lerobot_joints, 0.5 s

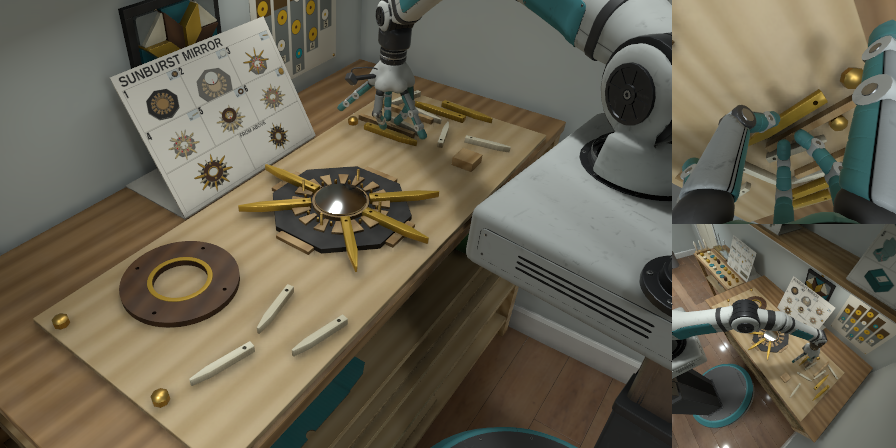R joints 26 74 52 0 54 56, 694 -304 56, 0 0 -100, 13 -99 0, 27, tips 0 -22 147, 113 -36 129, 13 18 147, -13 17 146, -113 -37 129. Torso joints 788. Base. Camera -91 704 743, 54 -57 -62, -72 -69 1
{"j1.pos": 25.8, "j2.pos": 74.1, "j3.pos": 51.8, "j4.pos": 0.3, "j5.pos": 54.0, "j6.pos": 56.5, "grip.pos": 17, "thumb_x.pos": 0.0, "thumb_y.pos": -21.6, "thumb_z.pos": 146.7, "index_x.pos": 112.6, "index_y.pos": -36.4, "index_z.pos": 129.4, "middle_x.pos": 12.9, "middle_y.pos": 17.7, "middle_z.pos": 146.6, "ring_x.pos": -13.0, "ring_y.pos": 17.4, "ring_z.pos": 146.4, "little_x.pos": -112.9, "little_y.pos": -36.8, "little_z.pos": 129.0, "t1.pos": 788.0, "forward.pos": 0.0, "left.pos": 0.0, "turn_left.pos": 0.0}

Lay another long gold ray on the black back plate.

{"j1.pos": 25.4, "j2.pos": 76.5, "j3.pos": 50.6, "j4.pos": 0.3, "j5.pos": 52.9, "j6.pos": 56.3, "grip.pos": 17, "thumb_x.pos": 0.0, "thumb_y.pos": -21.5, "thumb_z.pos": 146.8, "index_x.pos": 112.7, "index_y.pos": -37.1, "index_z.pos": 129.0, "middle_x.pos": 13.6, "middle_y.pos": 18.1, "middle_z.pos": 146.8, "ring_x.pos": -13.5, "ring_y.pos": 18.0, "ring_z.pos": 147.2, "little_x.pos": -113.1, "little_y.pos": -36.7, "little_z.pos": 129.3, "t1.pos": 788.0, "forward.pos": 0.0, "left.pos": 0.0, "turn_left.pos": 0.0}
